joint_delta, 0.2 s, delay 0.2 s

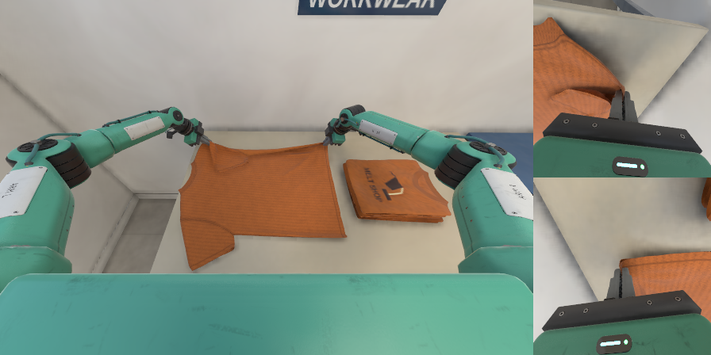R joints 75 36 -89 63 -97 56 -65, 793 -291 64, 32 17 -93, -95 0 -32, 2. L joints 76 38 -95 58 111 -49 95, 792 283 68, 29 -43 -86, 95 0 32, 2. Torso joints 674. Base. Head 0 53. Camera 131 0 657, 60 0 -80, 0 -100 0

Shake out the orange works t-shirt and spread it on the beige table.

R485440505386516492441498 L475441523389523474440498 E500500
